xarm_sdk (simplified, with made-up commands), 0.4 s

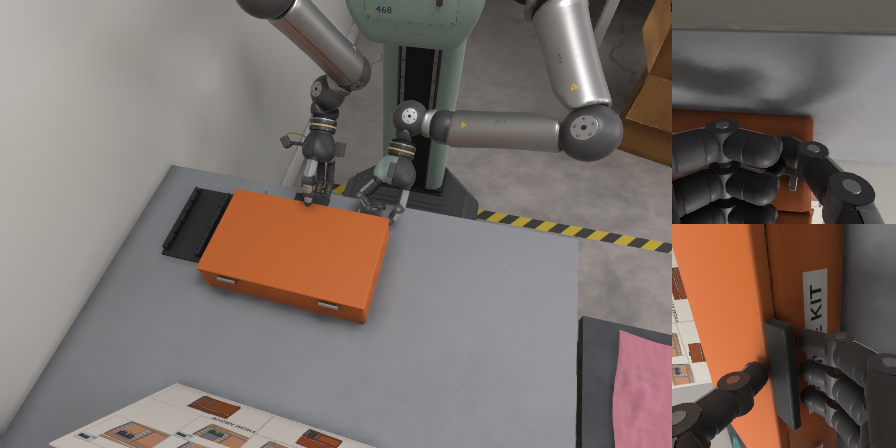R 486 -135 83, 79 2 -62, -62 1 -79, 21, tips 0 -20 145, 23 18 147, 0 18 147, -23 18 147. L 477 24 36, 78 -8 -62, 9 100 -1, 0, tips 0 2 146, 23 -11 108, 0 -11 108, -23 -11 108. Base. Camera 1038 165 896, -51 -23 -83, -29 95 -9
right.set_servo_cartesian([485.5, -135.3, 83.3, -128.2, 1.1, -89.7])
right.set_gripper_position(142)
right.move_thumb(0.0, -20.2, 145.0)
right.move_index(23.0, 18.3, 146.6)
right.move_middle(0.0, 18.4, 146.8)
right.move_ring(-23.0, 18.4, 146.6)
left.set_servo_cartesian([477.0, 23.8, 36.1, -179.0, 51.7, 175.5])
left.set_gripper_position(0)
left.move_thumb(0.0, 2.1, 146.4)
left.move_index(23.0, -11.3, 108.4)
left.move_middle(0.0, -11.1, 108.3)
left.move_ring(-23.0, -10.9, 108.4)
base.move(0.0, 0.0, 0.0)

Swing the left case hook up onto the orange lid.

right.set_servo_cartesian([485.5, -135.3, 82.8, -128.3, 1.1, -89.7])
right.set_gripper_position(127)
right.move_thumb(0.0, -18.8, 144.9)
right.move_index(23.0, 18.1, 146.5)
right.move_middle(0.0, 18.1, 146.7)
right.move_ring(-23.0, 18.5, 146.5)
left.set_servo_cartesian([477.2, 23.3, 50.8, -178.9, 51.7, 175.5])
left.move_thumb(0.0, -1.6, 144.6)
left.move_index(23.0, -11.4, 108.4)
left.move_middle(0.0, -11.4, 107.9)
left.move_ring(-23.0, -11.5, 108.0)
base.move(-0.1, -0.1, 0.0)
